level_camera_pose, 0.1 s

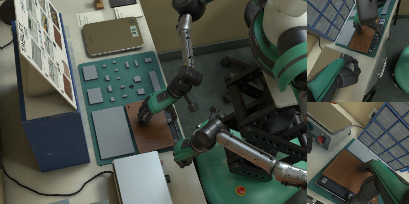R 36 1339 869, 2 100 1, -97 2 -25, 96, tips 15 -8 124, 21 103 125, 5 104 125, -13 103 122, -28 102 104. L 140 1298 691, 30 95 -11, 89 -32 -32, 0, tips 32 -78 94, 29 -110 122, 5 -41 64, -10 -38 59, -22 -37 55. Base. Camera 1370, 1 82 58, 100 -1 0
R509835467502600501403502475096t500500500i500500500m500500500r500500500l500500500 L535824423530595489589468468000t500500500i500500500m500500500r500500500l500500500 B500500500

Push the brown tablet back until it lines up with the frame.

R510836468503600501403503478096t500499500m499498501l500500501 L535825423r500501500l501500500
